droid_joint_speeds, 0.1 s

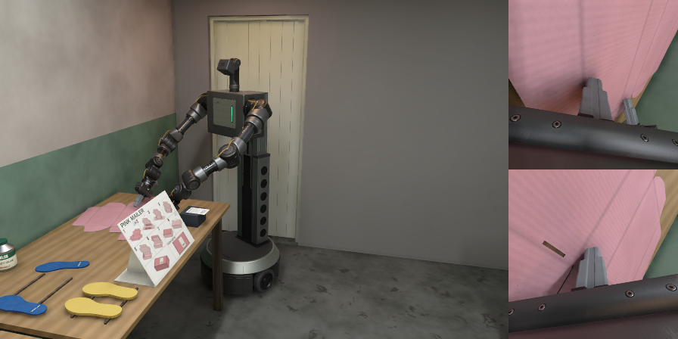R joints 46 13 -68 58 -14 -34 -25, 709 -83 17, 67 22 -71, 67 22 71, 0. L joints 56 17 -76 40 -33 10 134, 696 125 17, 39 -60 -70, 38 -59 71, 0. Torso joints 744. Base. Camera 1607 1809 816, -66 -69 -28, -72 69 1

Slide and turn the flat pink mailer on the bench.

[-0.20, 0.36, -0.01, 0.68, 0.02, -0.23, 0.05, 1.00, -0.25, 0.31, 0.15, 0.97, 0.07, -0.60, 0.26, 1.00, -0.004, 0.000, 0.000, 0.00]
